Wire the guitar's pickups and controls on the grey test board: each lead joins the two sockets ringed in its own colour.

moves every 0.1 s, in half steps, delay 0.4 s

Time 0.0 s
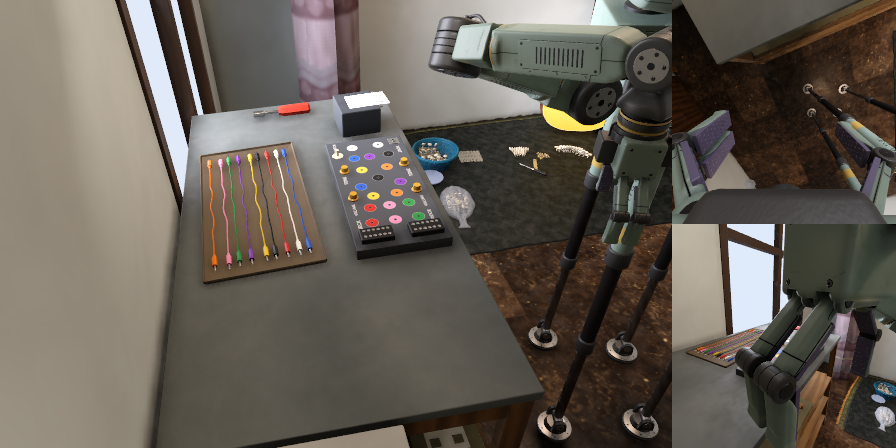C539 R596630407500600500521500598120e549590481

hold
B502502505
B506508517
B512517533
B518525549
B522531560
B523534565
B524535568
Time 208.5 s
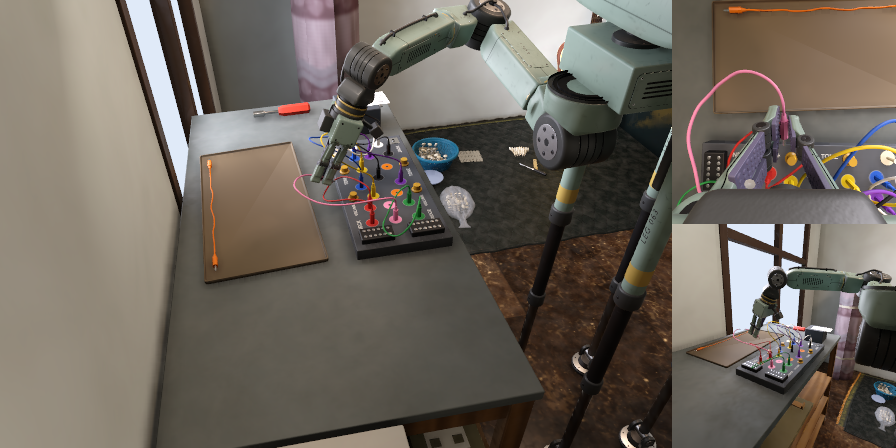C539 R483657482459591493483500599011e576602547

R511506502
R512490502501500496500
R512478502503500491500
R515476504503500481500
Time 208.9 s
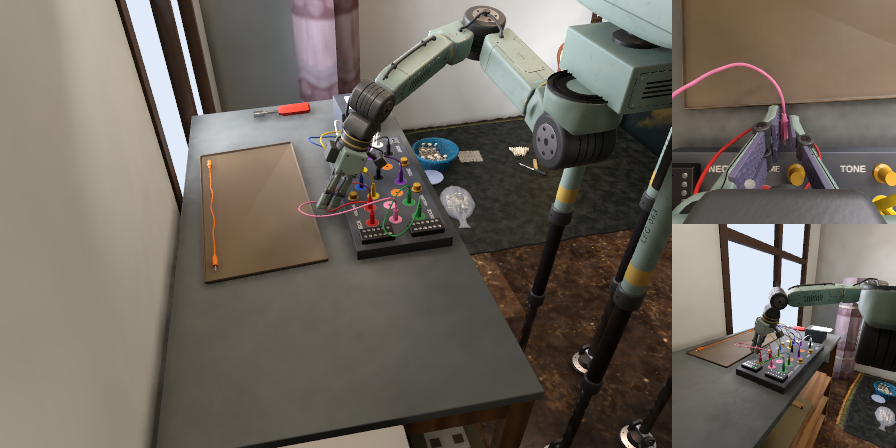C539 R485673482459591493484500599011e576609549

R517480503503500471500
R516488501504500465500e460468476
R514488502506500465494
R510474500506498473494
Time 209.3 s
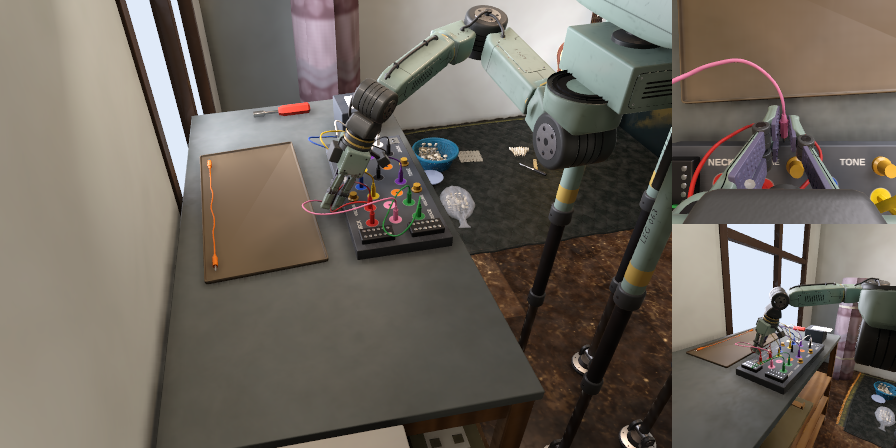C539 R488672483461592494484500599011e577607549

R504454499503500483494
R500420500502500489500e482496491
R500392502500500490500e484486486
R502374502500500490500e488460478
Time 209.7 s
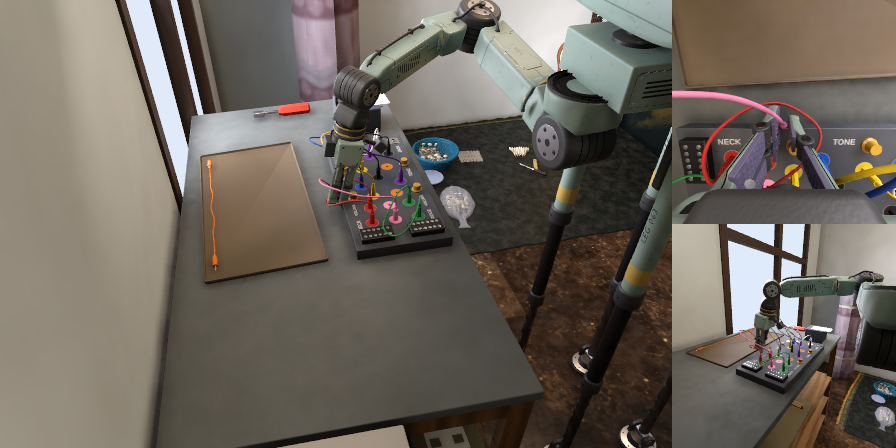C539 R491668483486599498484500599011e568601543

R502370500503500491500e491442469
R504368499503500493500e493442467
R508380499501500494500e490462473
R528408498e496486490
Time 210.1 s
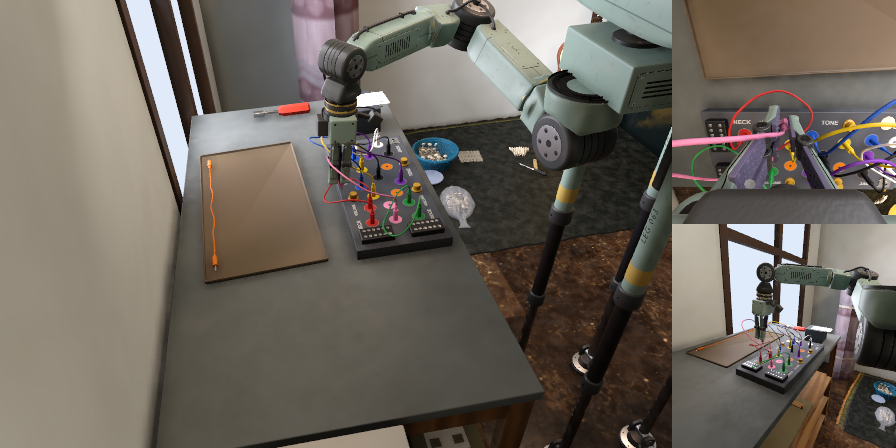C539 R492653484493600499484500599010e566599541

R552446496500500500500e518502511
R580482493501500506500e546516531
R596510491499502508500
R584550493497502509500
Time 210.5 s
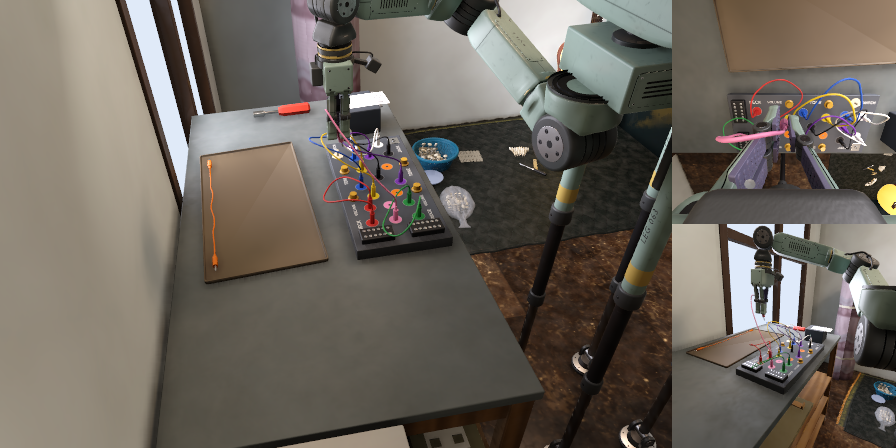C539 R493626483498600500484500599010e564588535

R560586494497500509500
R534614497498500511500e543564540
R518628499498500511500e536566533
R512626500498500511500e531568527
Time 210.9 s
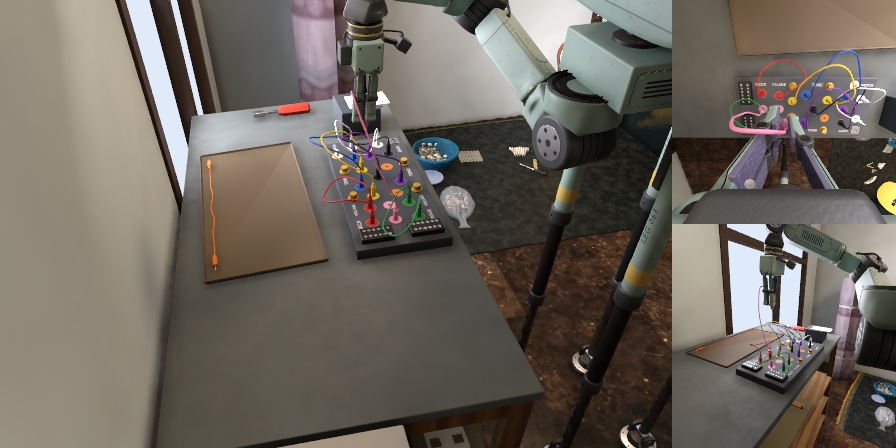C539 R508620482495600500484499599010e572590541

R510616498497500509500e526566524
R506590499497500507500e519552515
R504558499e511530508
R502528500
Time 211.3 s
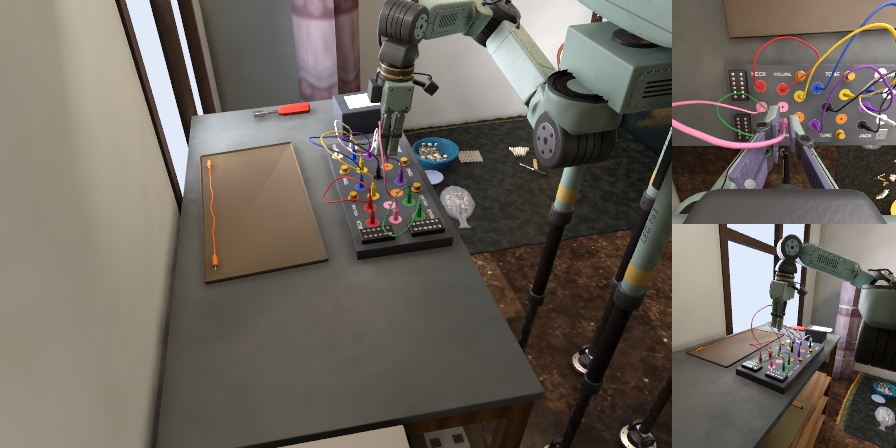C539 R517642481487599499484499599010e582603549

hold
hold
hold
hold
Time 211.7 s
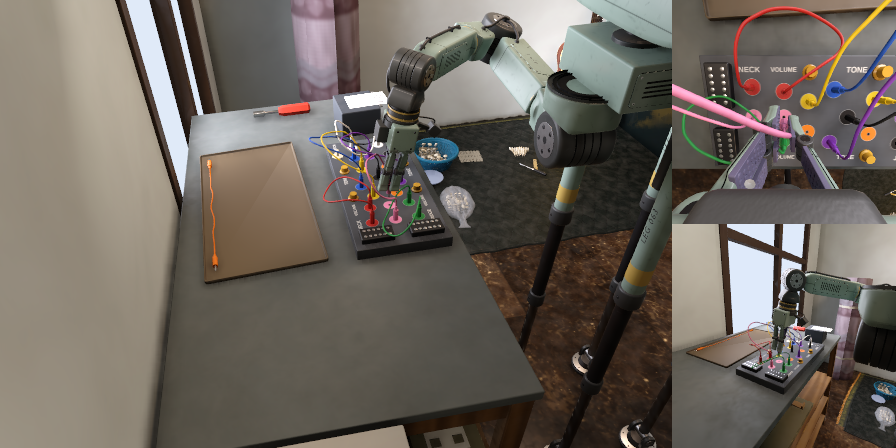C539 R518663481483598497484500599010e586614553

hold
hold
R502504502499500504500
R503508504495498509500
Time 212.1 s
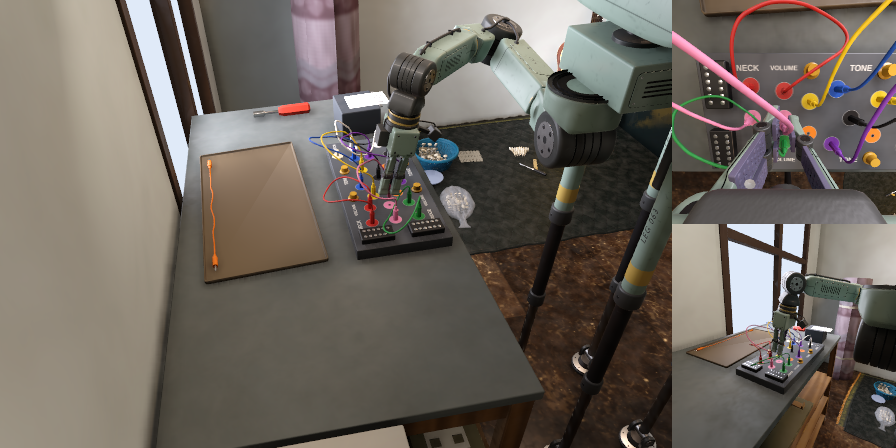C539 R518663481483598497484500599010e586614552

R502514502
R500516500
R500518498
R500516500
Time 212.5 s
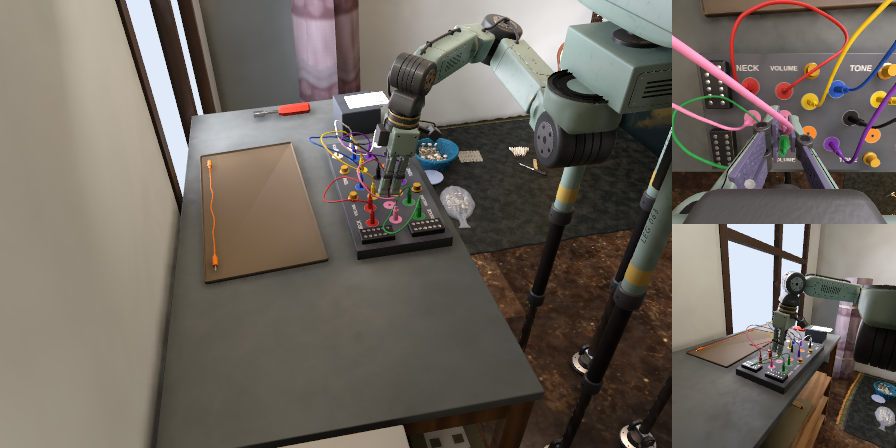C539 R518663481482598497484500599010e586615553

R500516500
R500520500
R500520500
R500522500
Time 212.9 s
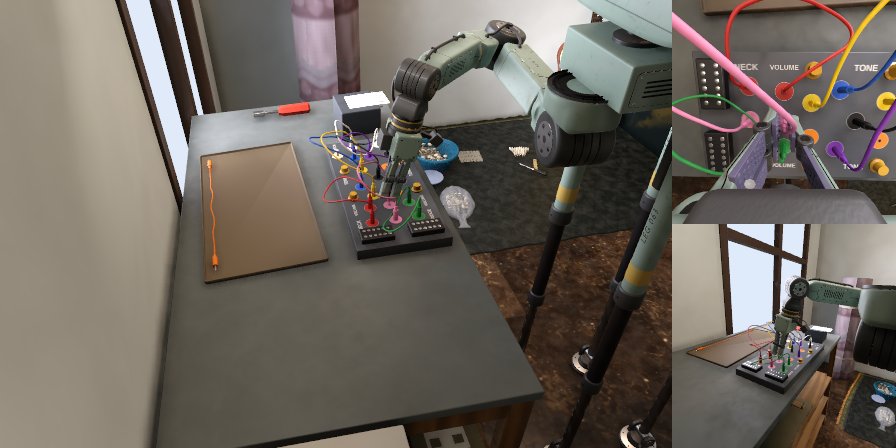C539 R519666481479598495483501599010e589619554

R500518500
hold
hold
R500514500500500500510
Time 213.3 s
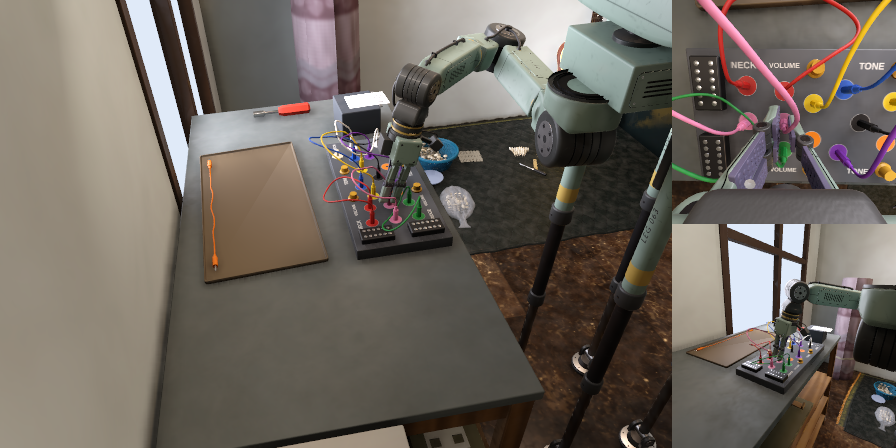C539 R519669481478597495483502599010e589620554

R500510500500500500505
R498504500
R500488502
R500472502
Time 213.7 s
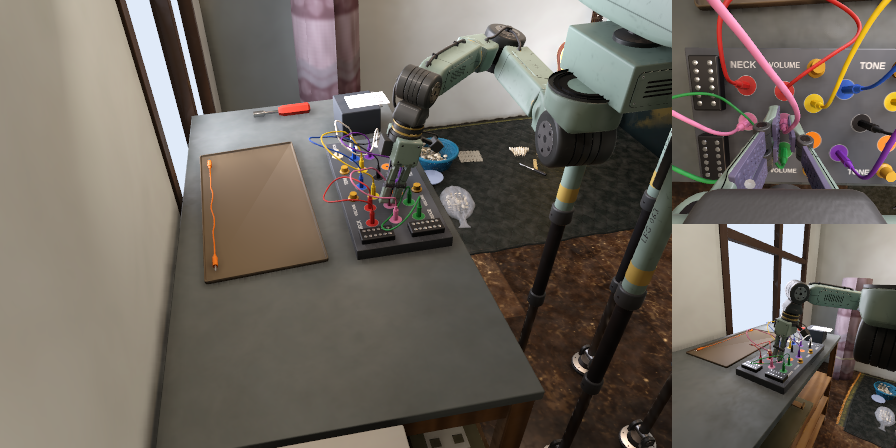C539 R519669481478597495483501599010e589620554

R500454500e497470494
R500426500e496454490
R500398500e496448490
R500378500e492444487
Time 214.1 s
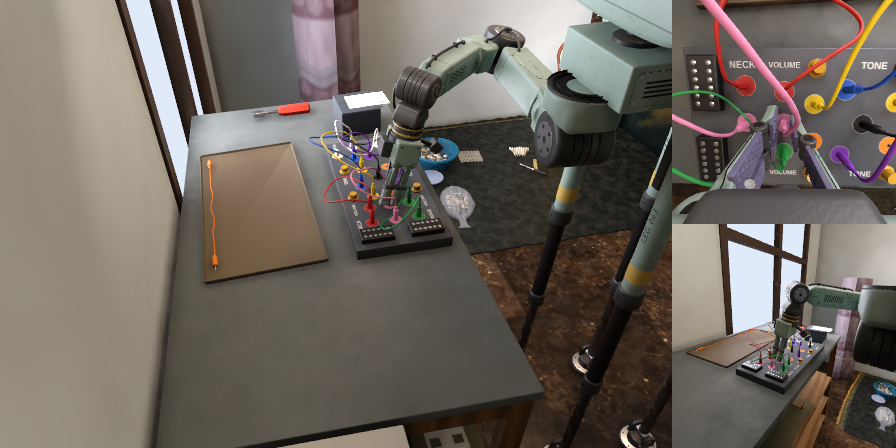C539 R519669481478597495483501599015e589620554

R500372500e489436482
R500380500e491440481
R500386500e489444480
R500412500e489456482
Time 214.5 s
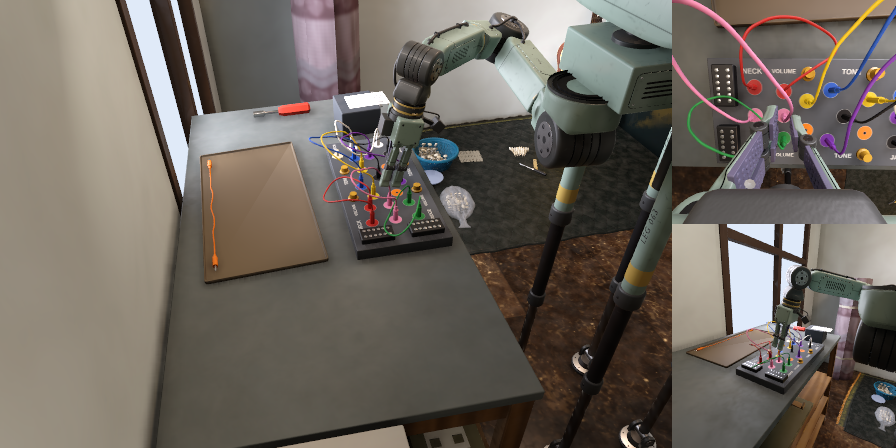C539 R519651482478597495483501599015e589609552

R500442500
R500474500
R498492500
hold
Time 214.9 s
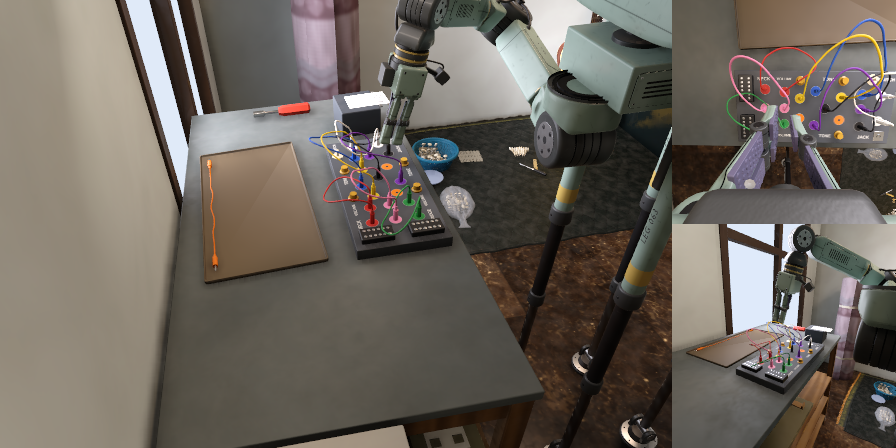C539 R519626481478597495483501599015e587598548

hold
B501500500
B507500500
B515500500
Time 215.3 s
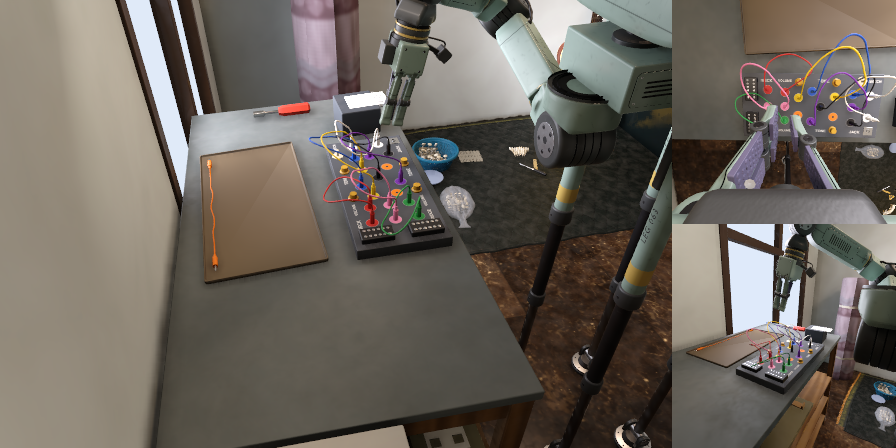C539 R519621481478597495483501599015e587597548

B517500500
B510500500
hold
hold
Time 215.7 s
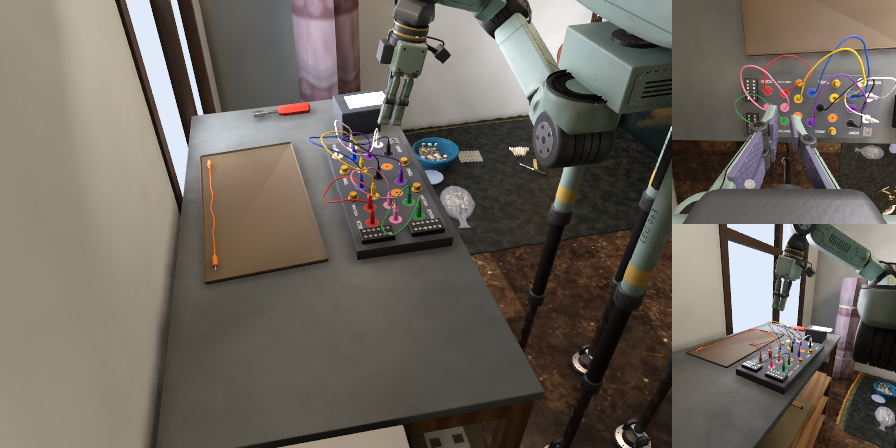C539 R516621481478597495483501599015e584597547

hold
hold
hold
hold
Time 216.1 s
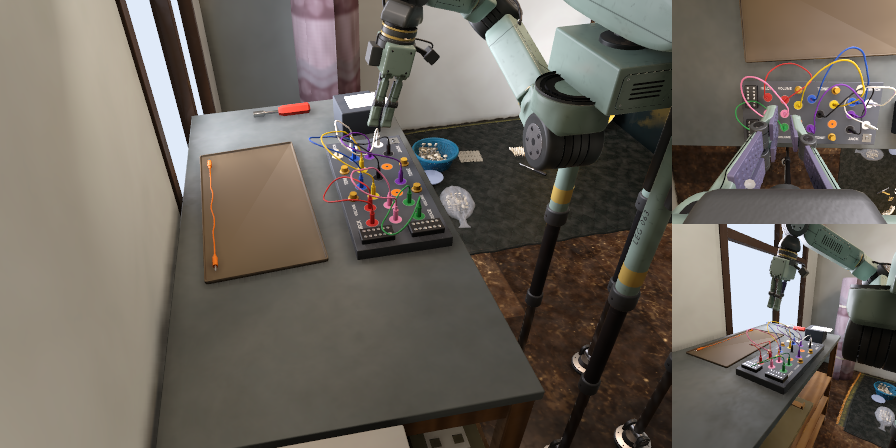C539 R514621481478597495483501599015e581597547

R481500493500508498500
R455500485500520498500
R421500474501534496500e422470466
R395500466501544494500e395468450
R376506459501552492500
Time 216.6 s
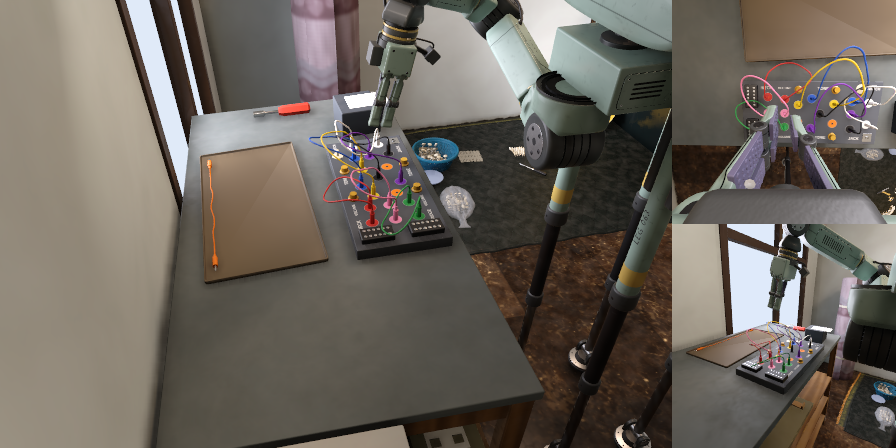C539 R513621481478597495484501599015e581597547

R372516458499558492500e379484426
R374536458499560494500e381506426
R378560459497560494500e395516428
R386574462497558494500e410520429
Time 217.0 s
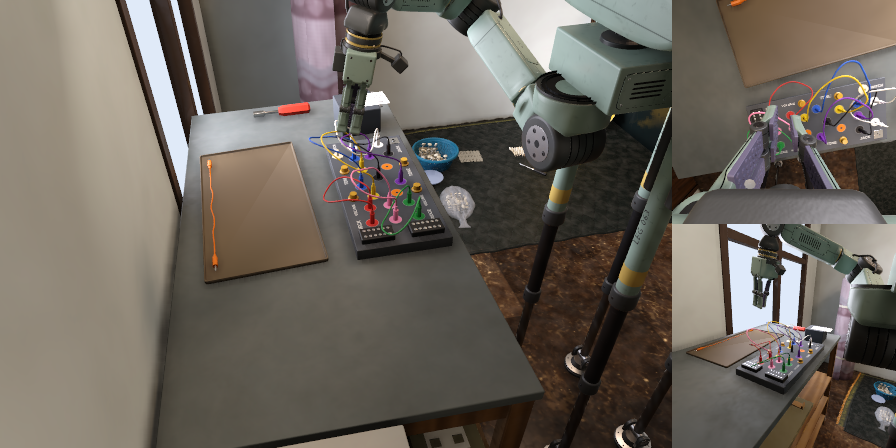C539 R492621474483599501515501599015e561588536

R389580465495558495500e416530429
R391584467495558497500e420540428
R393586467495558497500e423548421
R393586465493558497500e427554414
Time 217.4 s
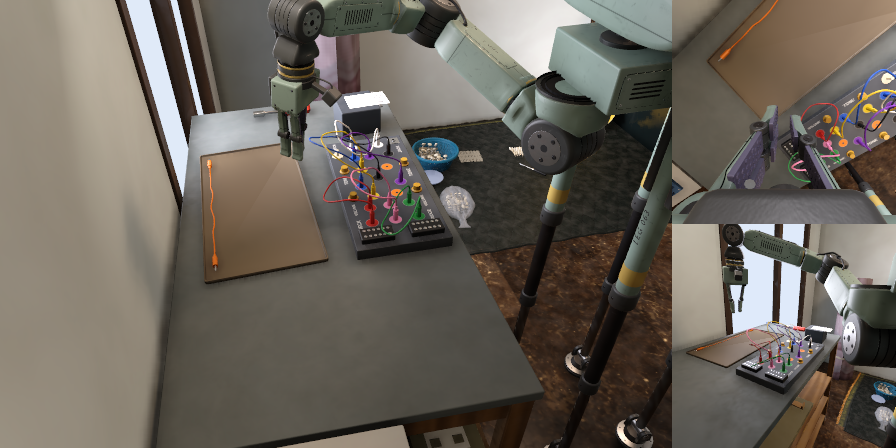C539 R469630466490599505551500586015e543590524

R395584466494556499500e435558409
R404578471494552499500e444556406
R417570473494544501500
R445558483496528503500
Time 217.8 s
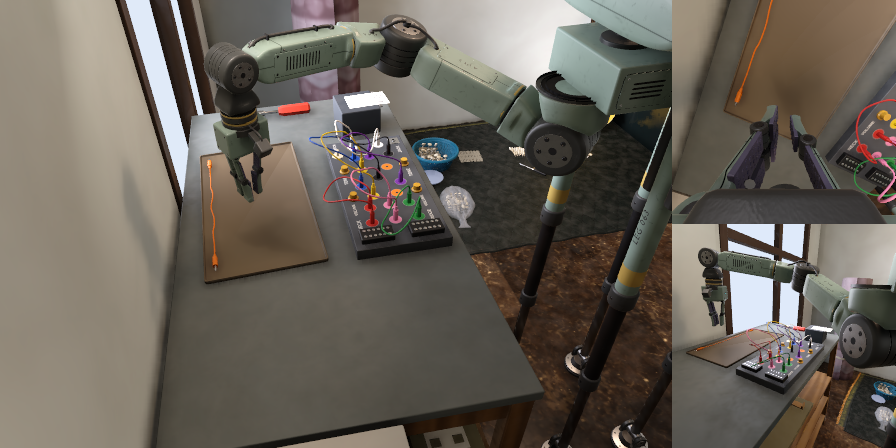C539 R447648458498600505582499557015e525598507

R472546492498514502500
R492526499
R498512498
hold
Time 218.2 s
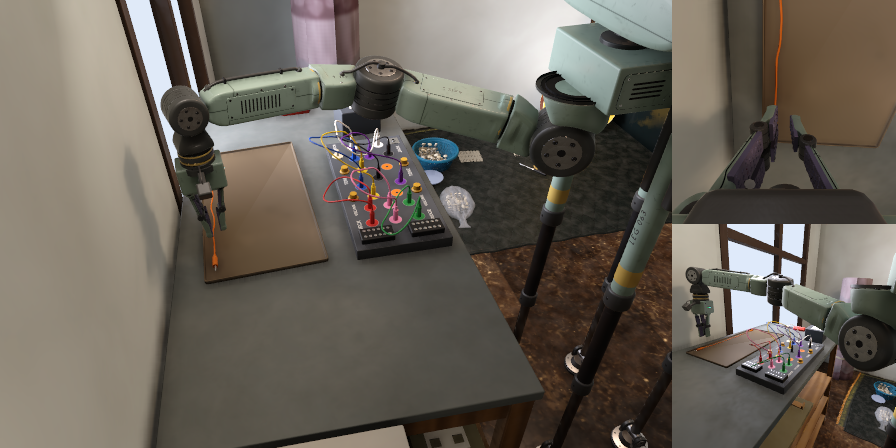C539 R428663452501600500597499526015e512610486

hold
hold
R503510491500502500500
R503524483
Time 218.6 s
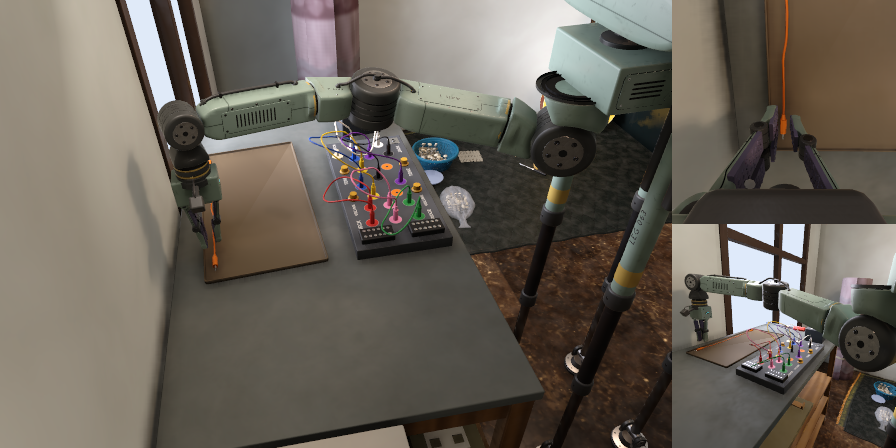C539 R426668452500600500597500522015e511614483

R505534479500502500500
R505536481500502500500
R504534487
R501528496
R500516500
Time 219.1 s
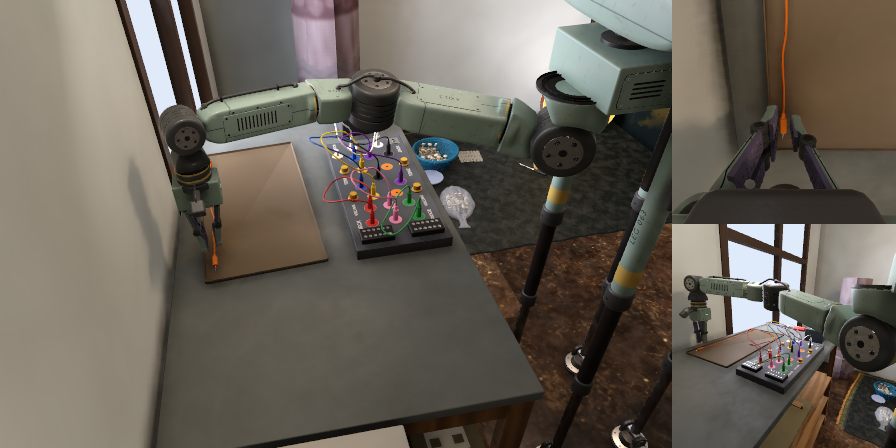C539 R426670450500600500598500522015e510615483

hold
hold
R500502500500500500495
hold
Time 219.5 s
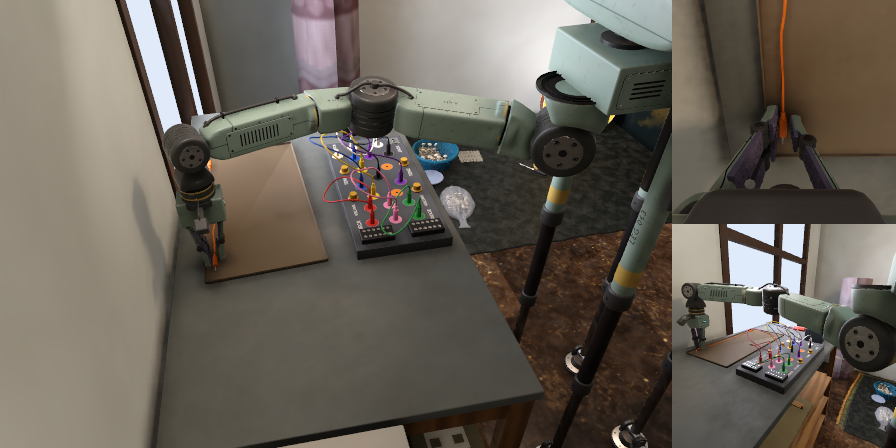C539 R427677447500600500598500521015e510618483

R500502500500500500495
hold
R500490500500500500497
R500472500
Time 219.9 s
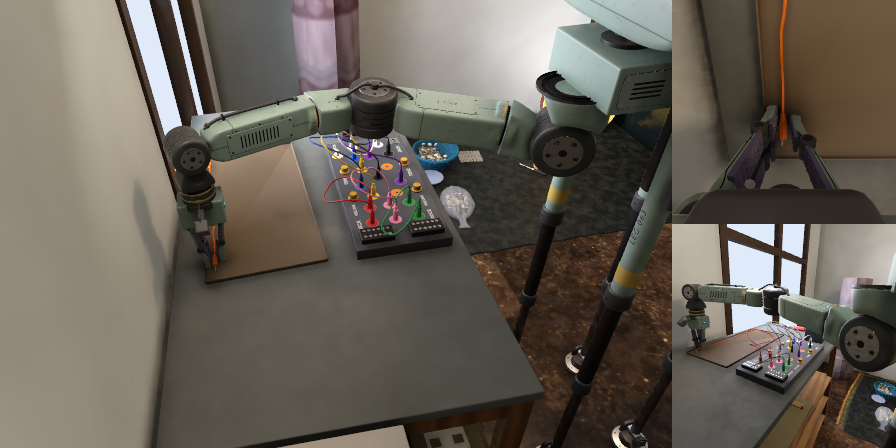C539 R427678447500600500598500521014e510619484

R500458500e503476495
R500458500e503474491
R500468500
R500486498
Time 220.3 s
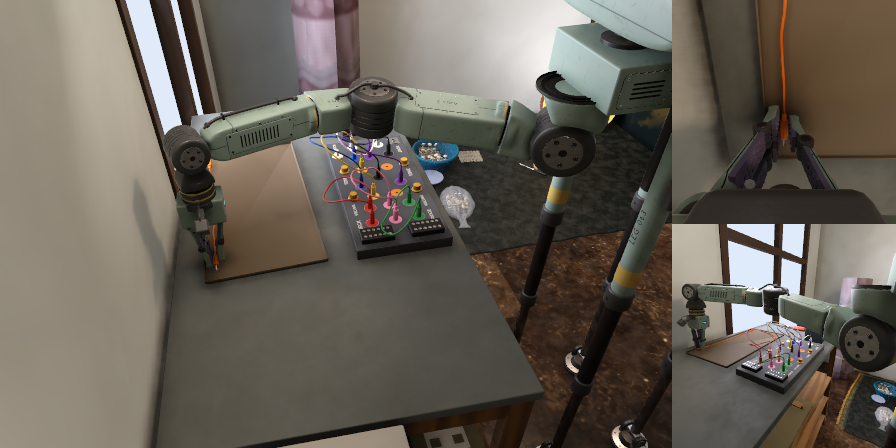C539 R427675447500600500598500521010e510618483

R500496500
hold
hold
hold
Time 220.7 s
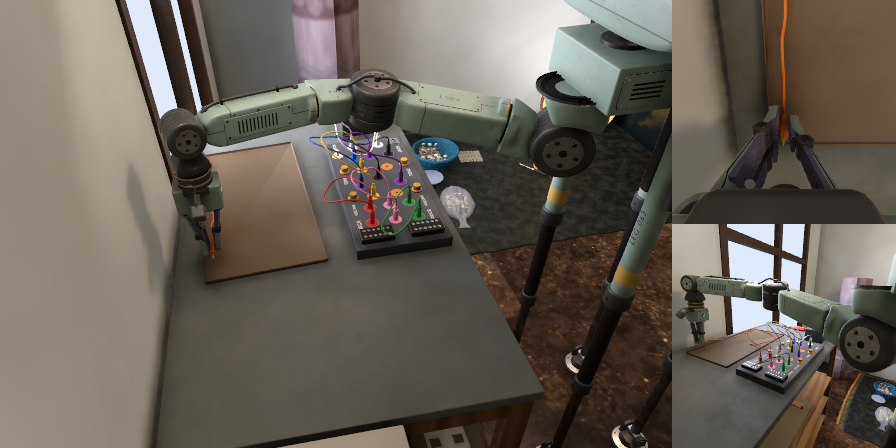C539 R427669447500600500598500521010e510614482

R509484507500490500500
R523464515502478500500
R543438528504460501500
R561426537507442505500e540446583
R579438550513430508500e560442606
R596458557518424511500e576448617
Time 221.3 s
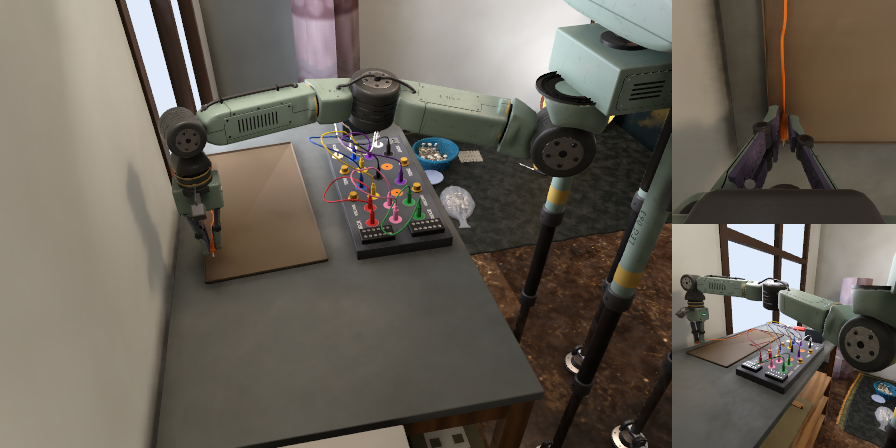C539 R428668448500600500597500523010e511613483

R610472567519418517500
R615476573515414520500e610498640
R617476574512414524500e628522641
R615480575508414525500e647534632
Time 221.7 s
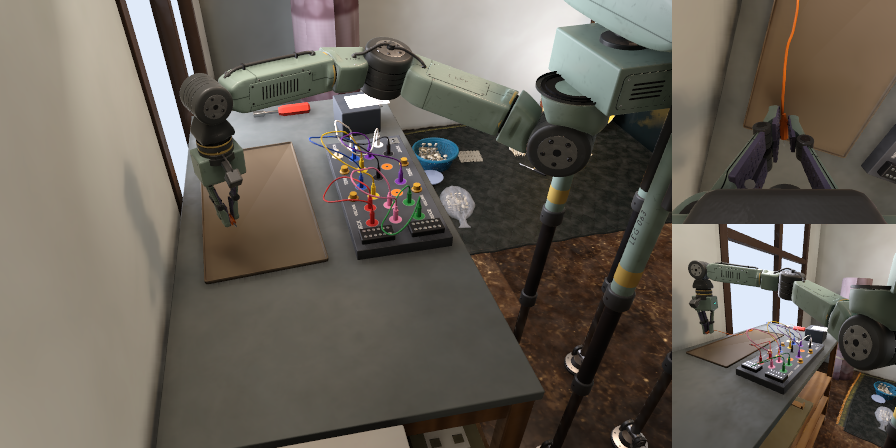C539 R440655455495600505582501558010e519603500

R604486566506424523500
R581496552503440518500
R552530534500460512500
R534568521499476506500e560558533
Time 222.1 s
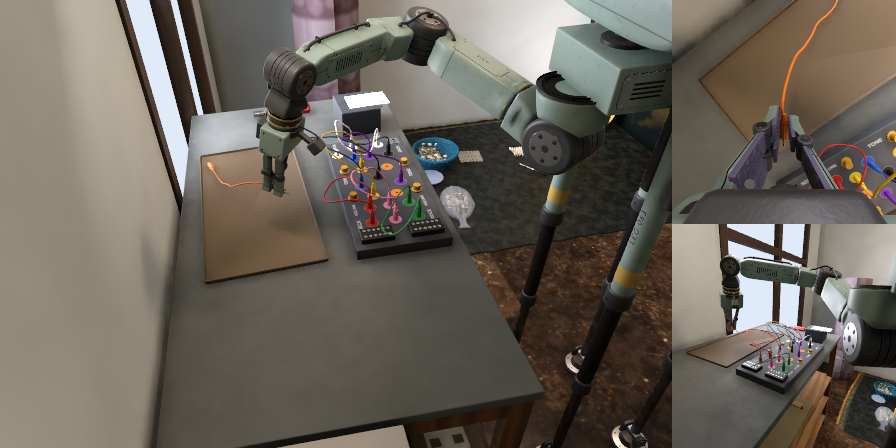C539 R463649470474596508533501594010e542601529

R520596509
R511604502
R510590500
R510566500e509530505
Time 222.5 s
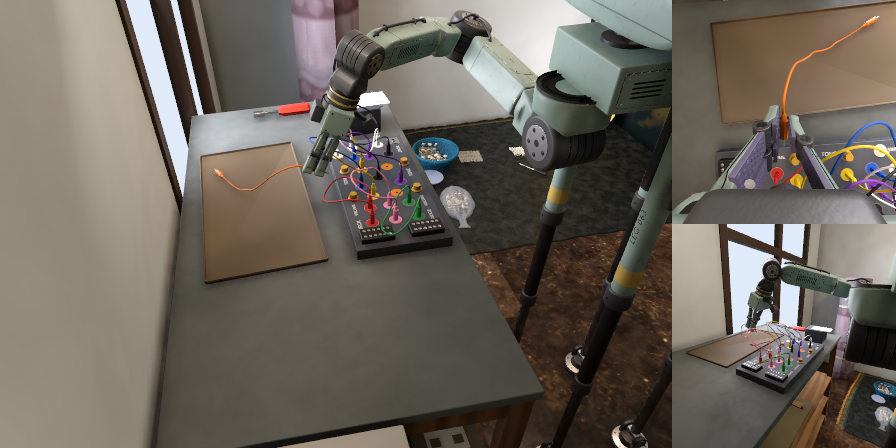C539 R481649481458591495489500599010e568612548

R509534503
hold
hold
hold
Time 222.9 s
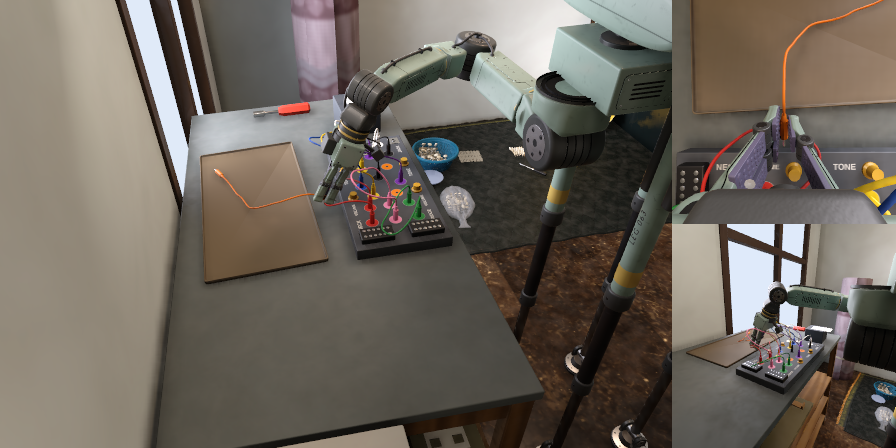C539 R484671482458591493485500599010e573624551

hold
R506500499
R510498498500498498500
R512490500501498496500
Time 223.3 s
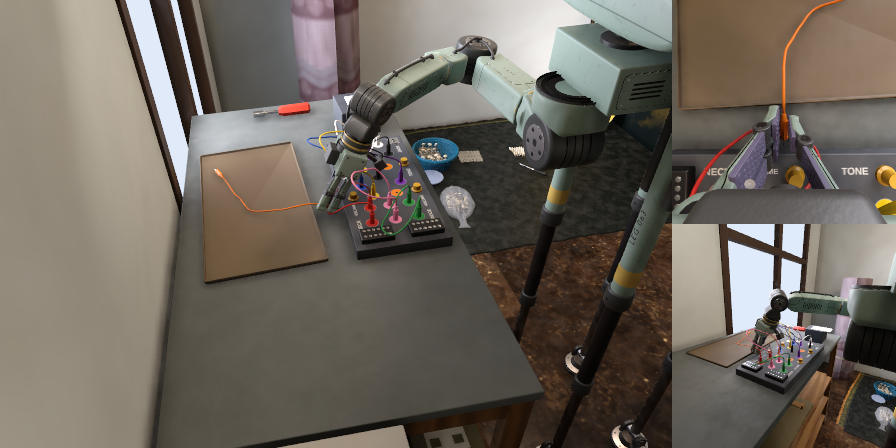C539 R485674483458591493485500599010e574625551

R512480502503500491500
R514478502503500481500
R514482502503500471508
R514490502504500465500
R514490502506500465490e454460479
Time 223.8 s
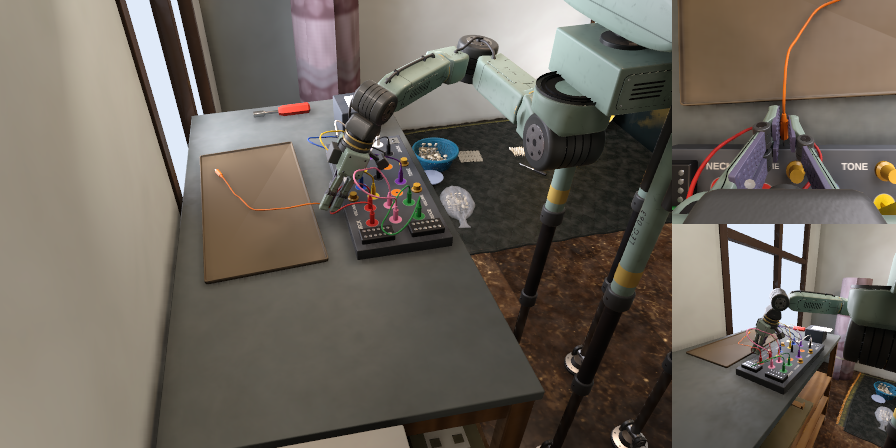C539 R487673483459591493484500599010e574624551

R510476500504500475500
R502456500504500485500
R498428500502500486500
R500412500503498483500e474448476
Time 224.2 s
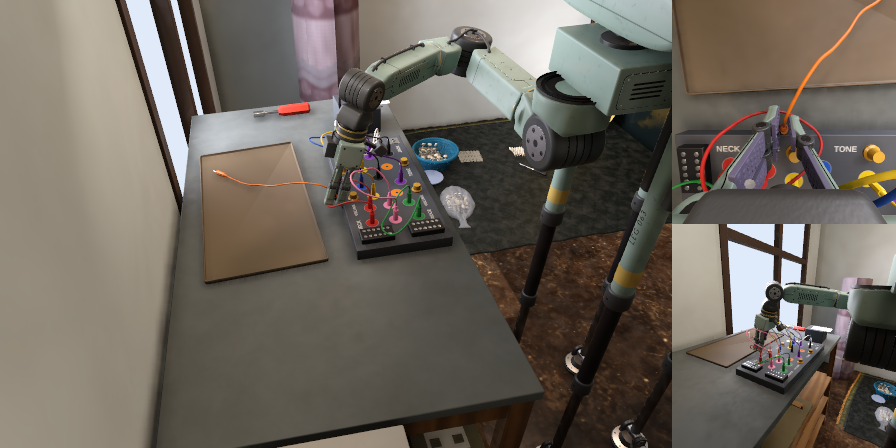C539 R490669483480598496484501599011e566616548

R509414503502492488500e487450480
R525434506501482494500
R553456514498464502500
R580468520498446511500e579520536
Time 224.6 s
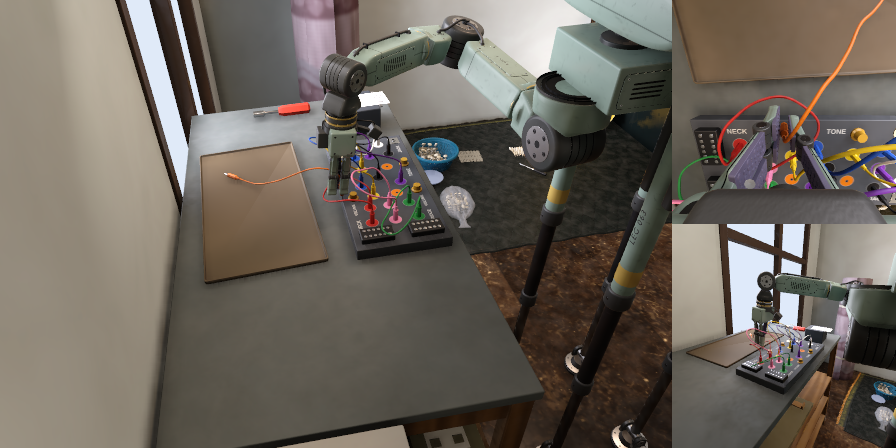C539 R491661483492600498484500599010e562611545

R601474524494432513500e614516540
R607474525490426514500e625526537
R595480523489434510500e616526526
R572492519491450508500e587528514
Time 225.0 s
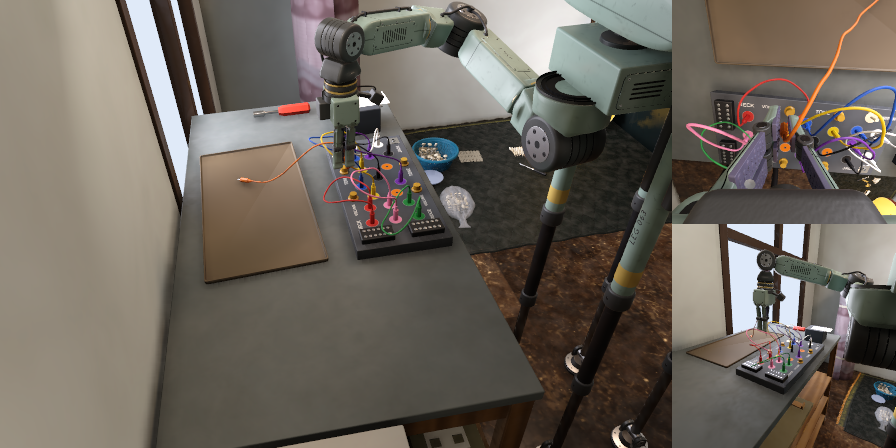C539 R498645485496600498465500594010e569606547

R544520511494468503500e552536510
R521552505498484500500e526542508
R506582501e513550508
R502596500500498500500e513554506
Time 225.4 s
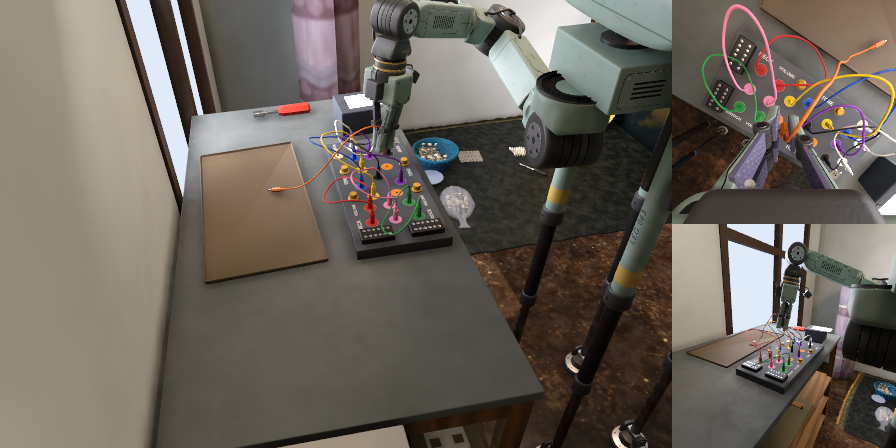C539 R517640490489599489429500570010e588610552

R502580500e513546504
R500554500e511530502
R500526500
R500508500
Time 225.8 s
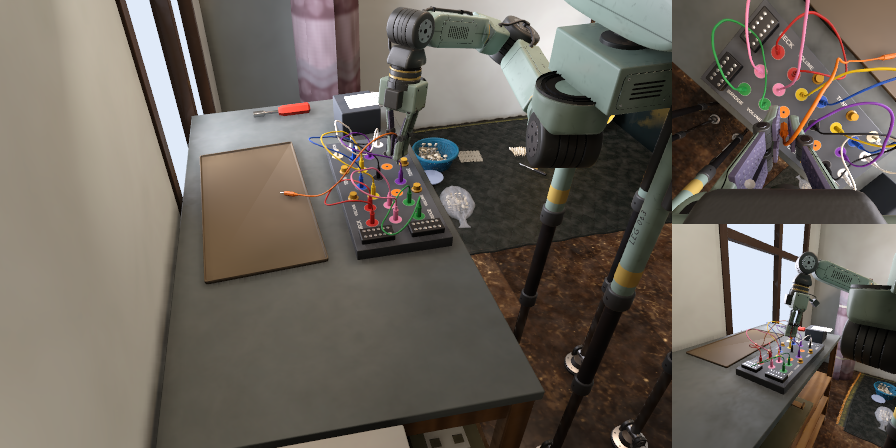C539 R523652491490598486419500559010e597621554

hold
R500500500
hold
hold
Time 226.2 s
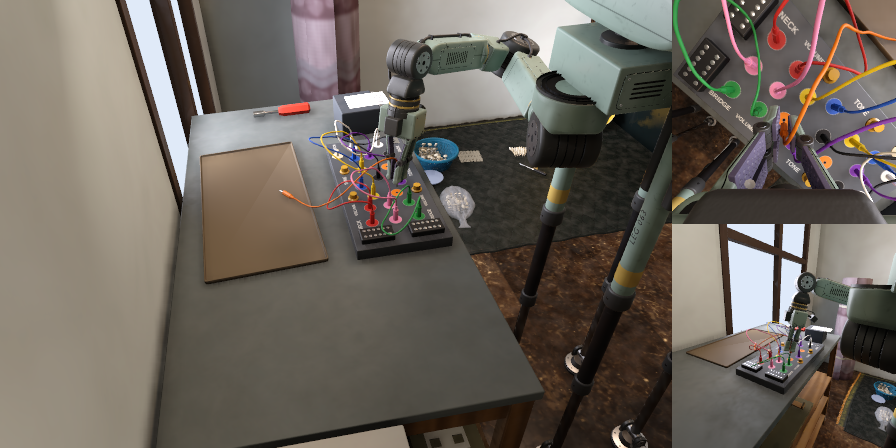C539 R523662491490598485419500558010e598625554

R498508500504500497500
R498518498507500493500
R498522498507500495500
R500518500
R500516500500500500500
R500516500
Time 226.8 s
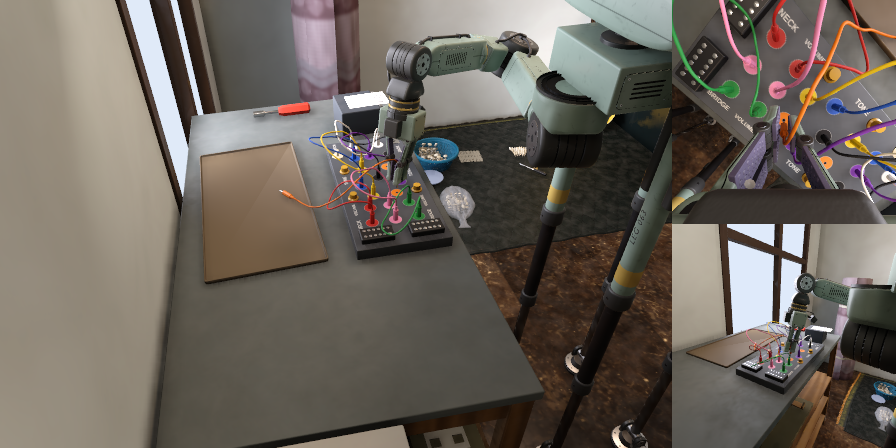C539 R523664491491599487419500558010e597625554

R500518500
R500518500
R500520500
R500522500
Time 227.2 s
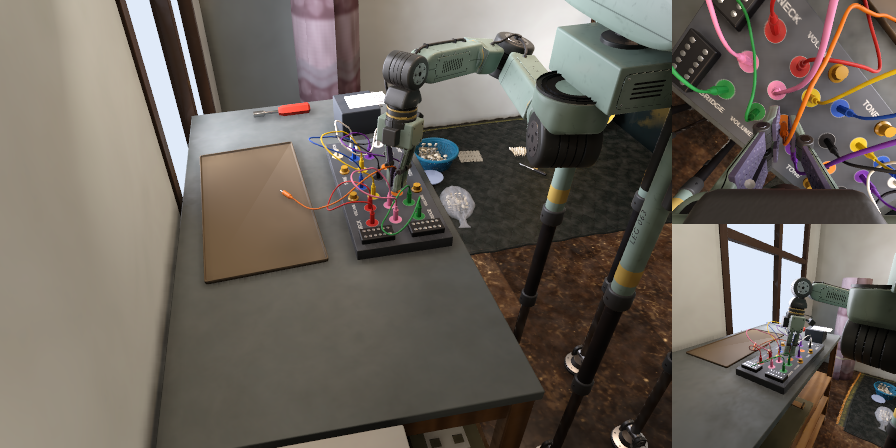C539 R523667491493599489419501558010e595625554

R500518500
hold
hold
R500514500500500500510
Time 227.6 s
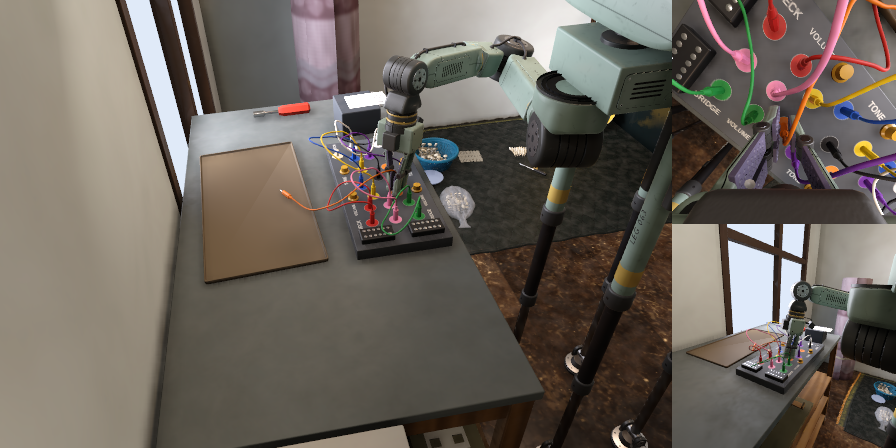C539 R523670491493599489419500559010e595627555

R498510500500500500505
R498506500
R500488500
R502466500e502474500
R500446500
